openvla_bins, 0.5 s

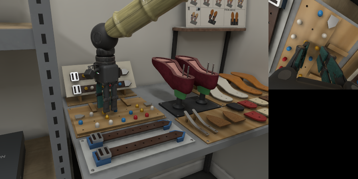R -97 52 680, -2 94 34, -59 -28 76, 35. Camera 325, 2 -94 -35

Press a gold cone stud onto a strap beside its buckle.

128 139 138 127 158 139 79
